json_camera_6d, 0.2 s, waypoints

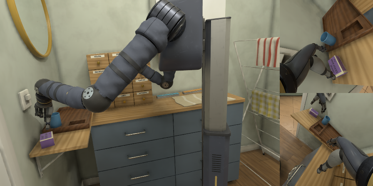R -167 -26 1124, 9 96 25, -94 16 -29, 96, tips 15 -12 123, 21 106 124, 4 106 125, -13 107 122, -28 104 102. L -454 148 855, -10 98 15, 47 18 -86, 96, tips 15 10 124, 24 -102 126, 6 -104 125, -10 -40 66, -21 -39 59. Base. Camera 419, -9 -96 -25
{"right": {"position": [-0.167, -0.026, 1.124], "rotation": [0.323, 0.214, -0.922, -0.942, 0.164, -0.292], "gripper": 0.096, "thumb": [0.015, -0.012, 0.123], "index": [0.021, 0.106, 0.124], "middle": [0.004, 0.106, 0.125], "ring": [-0.013, 0.107, 0.122], "little": [-0.028, 0.104, 0.102]}, "left": {"position": [-0.454, 0.148, 0.855], "rotation": [0.878, 0.017, 0.478, 0.467, 0.185, -0.865], "gripper": 0.096, "thumb": [0.015, 0.010, 0.124], "index": [0.024, -0.102, 0.126], "middle": [0.006, -0.104, 0.125], "ring": [-0.010, -0.040, 0.066], "little": [-0.021, -0.039, 0.059]}, "base": [0.000, 0.000, 0.000]}

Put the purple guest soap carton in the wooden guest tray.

{"right": {"position": [-0.167, -0.026, 1.124], "rotation": [0.323, 0.214, -0.922, -0.942, 0.164, -0.292], "gripper": 0.096, "thumb": [0.015, -0.012, 0.123], "index": [0.021, 0.106, 0.124], "middle": [0.004, 0.106, 0.125], "ring": [-0.013, 0.107, 0.122], "little": [-0.028, 0.104, 0.102]}, "left": {"position": [-0.455, 0.166, 0.847], "rotation": [0.878, 0.019, 0.478, 0.467, 0.184, -0.865], "gripper": 0.096, "thumb": [0.015, 0.010, 0.123], "index": [0.024, -0.103, 0.125], "middle": [0.006, -0.104, 0.125], "ring": [-0.010, -0.040, 0.066], "little": [-0.021, -0.039, 0.059]}, "base": [0.000, 0.000, 0.000]}
